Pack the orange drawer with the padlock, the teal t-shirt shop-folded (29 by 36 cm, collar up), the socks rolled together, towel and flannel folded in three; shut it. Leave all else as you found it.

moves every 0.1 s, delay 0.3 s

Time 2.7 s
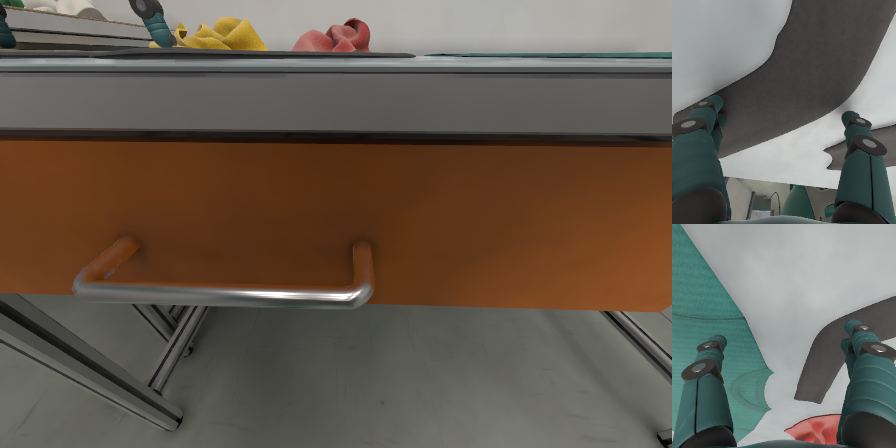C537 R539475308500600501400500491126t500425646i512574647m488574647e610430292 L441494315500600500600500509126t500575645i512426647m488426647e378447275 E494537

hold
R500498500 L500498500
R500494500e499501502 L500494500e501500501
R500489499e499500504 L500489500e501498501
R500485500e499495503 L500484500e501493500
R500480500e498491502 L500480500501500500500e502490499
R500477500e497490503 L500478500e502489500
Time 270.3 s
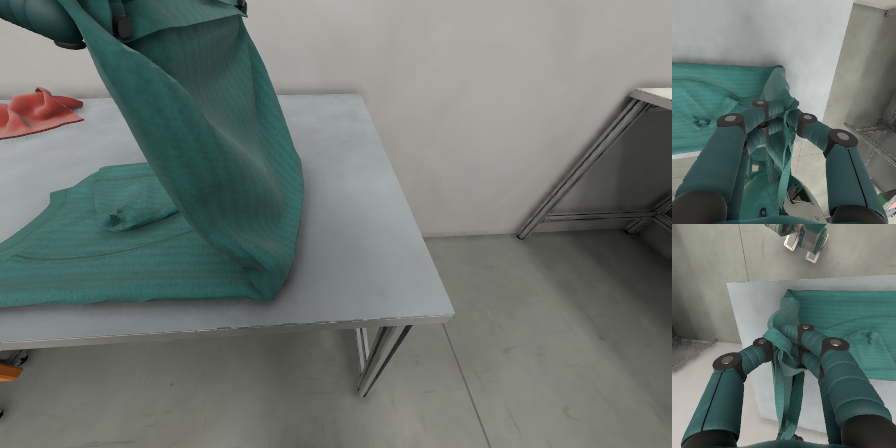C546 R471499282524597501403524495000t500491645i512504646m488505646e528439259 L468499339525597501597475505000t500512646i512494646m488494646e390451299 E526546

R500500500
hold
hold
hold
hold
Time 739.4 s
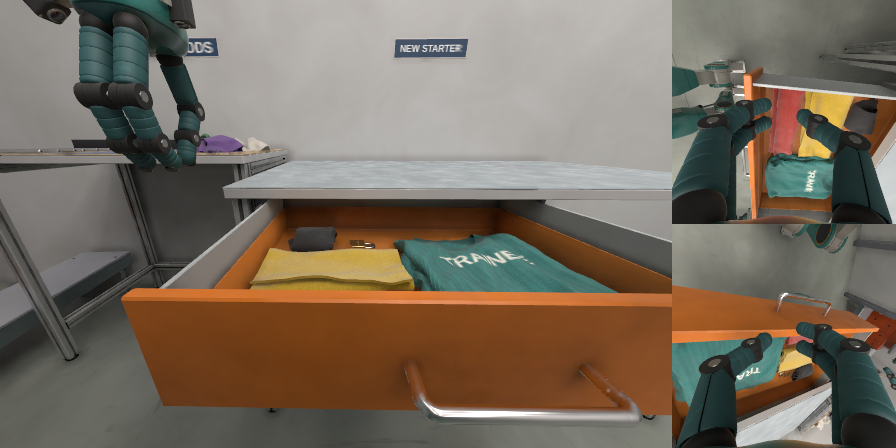C520 R574519274449585513416454472026t500478646i512521647m488521647e623418215 L459501305500600500498500600027t500523645i512478647m488479647e387449283 E500520

R501526498498506503500 L491495496
R500529500498506502500e518525513 L491496498
R500530500498505501500e518527512 L492497499
R499525500499504501500e514523510 L495497498
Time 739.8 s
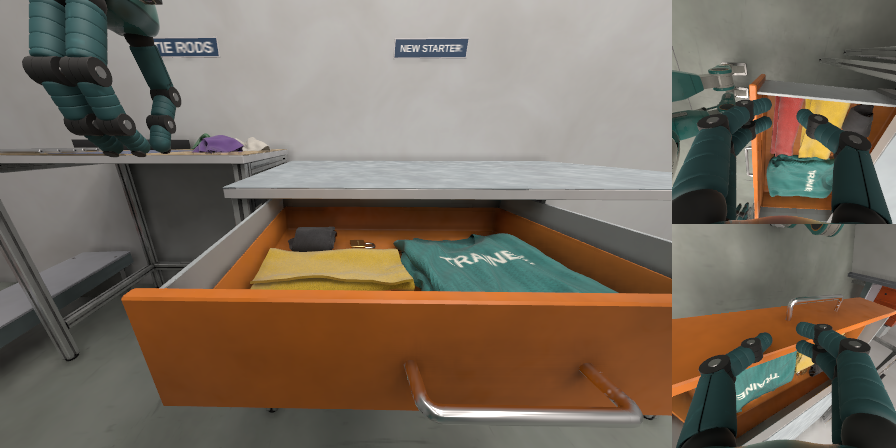C520 R576530272447583518415448488026t500478646i512521647m488521647e625421220 L453498303500600500498500600027t500523645i512478647m488479647e383448279 E500520

R500518500e509517507 L497498498
R500509500
R500503500 L499500500
hold
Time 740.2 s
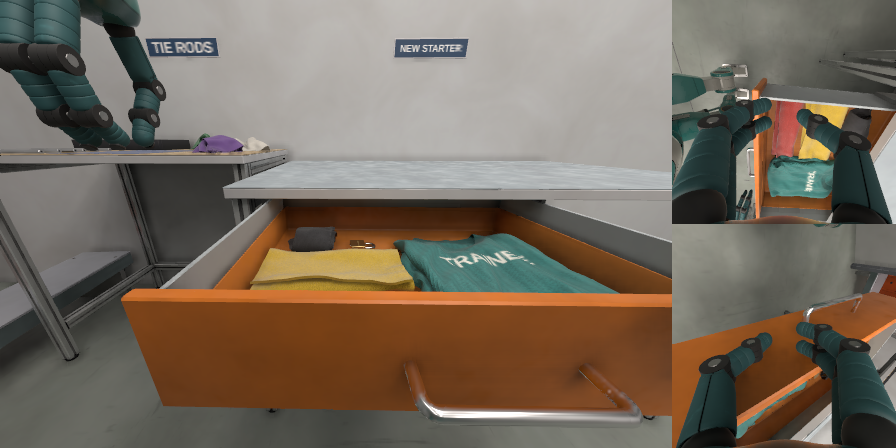C520 R576539272446582520416447492026t500478646i512521647m488521647e631431224 L451497302500600500498500600027t500523645i512478647m488479647e381447277 E500520

hold
R500500502500501500500
R500500505
R500500509501501499500
R500499511502500499500
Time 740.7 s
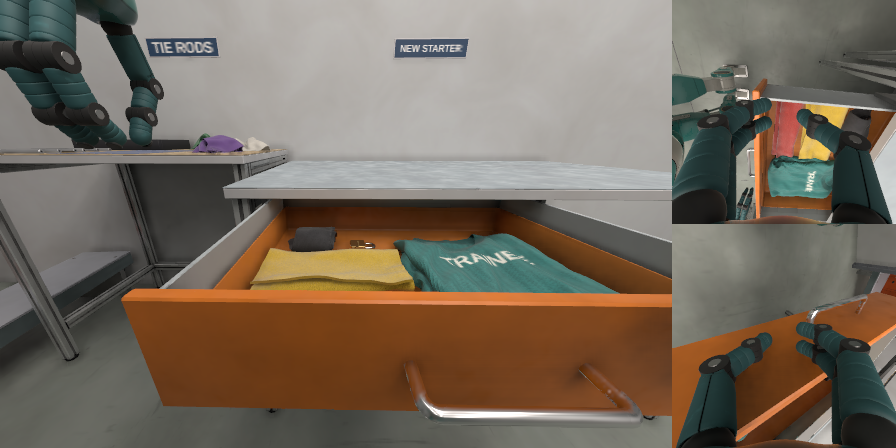C520 R576540273447582520415447492026t500478646i512521647m488521647e632432225 L451497302500600500498500600027t500523645i512478647m488479647e381447276 E500520

R500499513502500499500
R500500514502501499500
R501500516503502499500
R501500518503502499500
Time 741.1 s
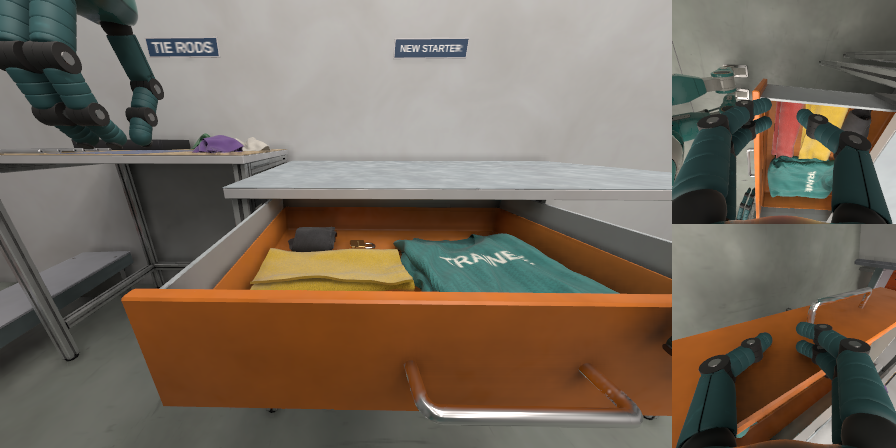C520 R576540277448583521415448492026t500478646i512521647m488521646e632433227 L451497302500600500498500600027t500523645i512478647m488479647e381447276 E500520

R500499517503501499500
R500499516502501499500
R500499516502502498500m500501501
R501499517503502498500
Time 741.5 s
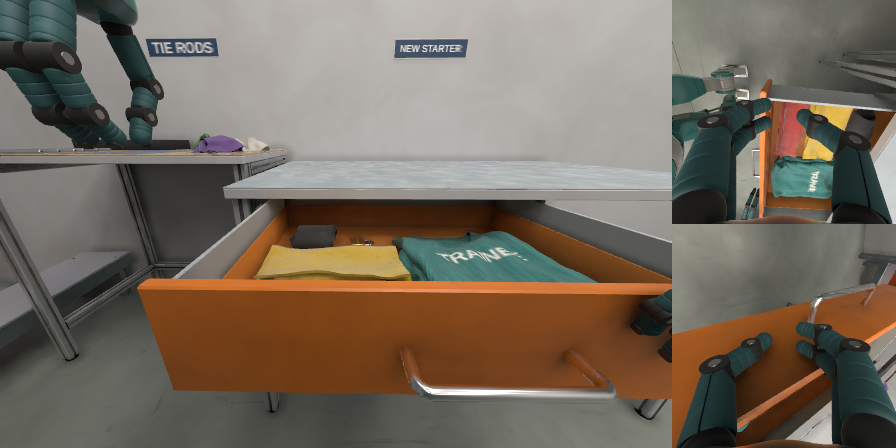C520 R576540282449583525414450492026t500478646i512521647m488521646e633435230 L451497302500600500498500600027t500523645i512478647m488479647e381447277 E500520

R501500517503502499500
R500500517503502499500m500502500
R500499517503502499500
R500499517504502498500
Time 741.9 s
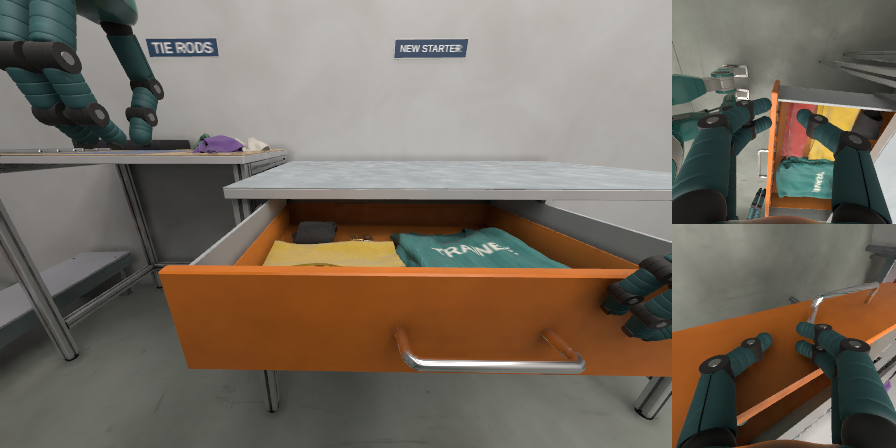C520 R576540288452583528413452491026t500478646i512521647m488520647e633436232 L451497302500600500498500600027t500523645i512478647m488479647e381447277 E500520

R500499517505502498500
R500499517504502498500m500502501
R501499517504502498500
R501499517505502498500m500503501e500504506
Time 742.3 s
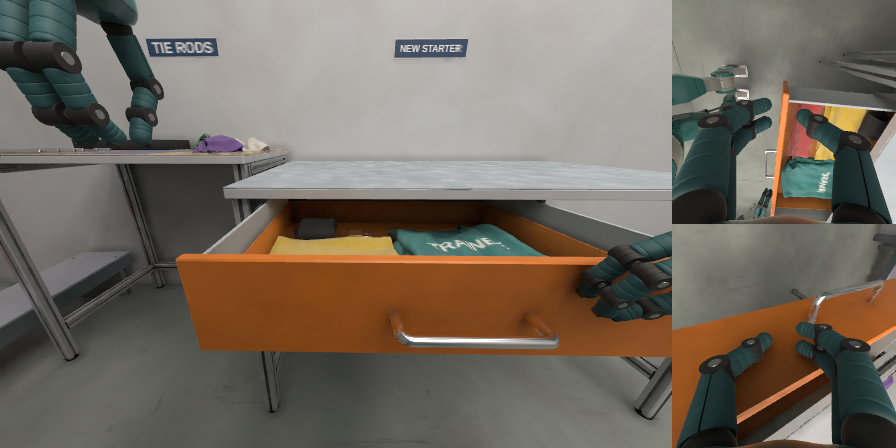C520 R576540295454583533411455491026t500478646i512521647m488521646e633438235 L451497302500600500498500600027t500523645i512478647m488479647e381447277 E500520

R500499516505502498500
R500499516504501498500
R500499516504501498500
R500499517504502498500
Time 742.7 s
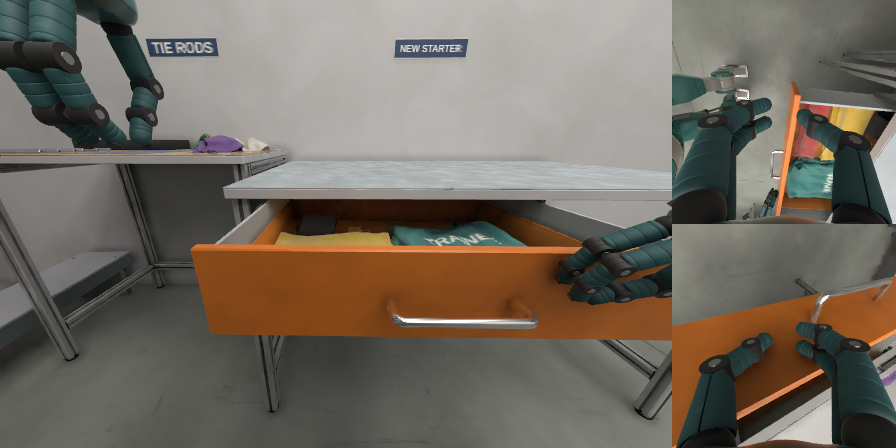C520 R576540301458582539410458490026t500478646i512521647m488521647e634441237 L451497302500600500498500600027t500523645i512478647m488479647e381447276 E500520

R500498517505502498500
R500498517505502498500
R500499517504502498500
R500499516504502498500
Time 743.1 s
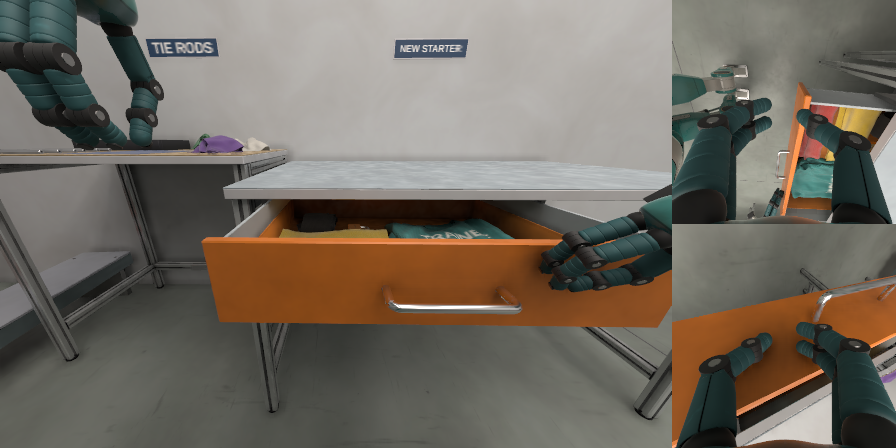C520 R576540307461581544408461489026t500478646i512521647m488521647e636447237 L451497302500600500498500600027t500523645i512478647m488479647e381447277 E500520

R500499511
hold
Rm500501501
hold
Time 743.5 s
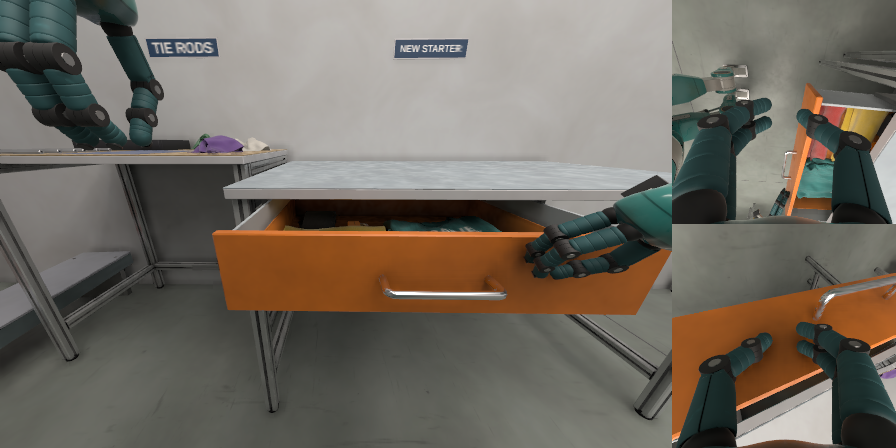C520 R576540314464579549407465489027t500478646i512521647m488522647e638454237 L451497302500600500498500600027t500523645i512478647m488479647e381447276 E500520

R500500502
R499500507502501499500m500501500
R499500513504501498500m500501500
R500500517504501498500m500501500
R500500517504502498500
